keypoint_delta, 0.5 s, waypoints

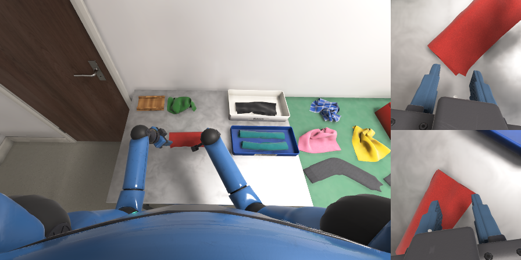R 87 812 411, 13 90 43, 66 24 -71, 45. L -150 813 411, 31 89 34, 61 9 -79, 45. Base. Head 0 60. Camera 896, 0 87 50, 100 0 0

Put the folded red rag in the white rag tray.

R502501549468533427500505467 L535500542477511481439531434 B500500500
